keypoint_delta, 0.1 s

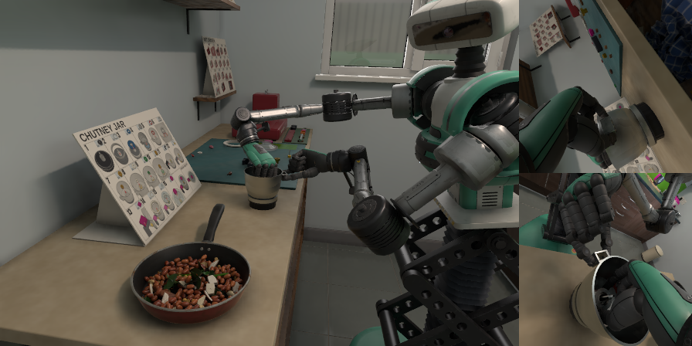R 21 387 1017, -6 100 -5, 73 1 -68, 18, tips 14 24 124, 15 69 125, 7 45 63, -10 42 56, -22 42 51. L 89 353 1033, -92 31 -24, 25 -1 -97, 12, tips 14 -28 124, 15 -64 125, 7 -45 63, -10 -43 56, -22 -41 51. Base. Camera 1244, 1 32 95, 100 -3 0

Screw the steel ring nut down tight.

R501499499512501493487501511t504526491i503475491m500500500r500501500l501499501 L500500500498499512504499488t505464484i506534484m500500500r500500500l500500500
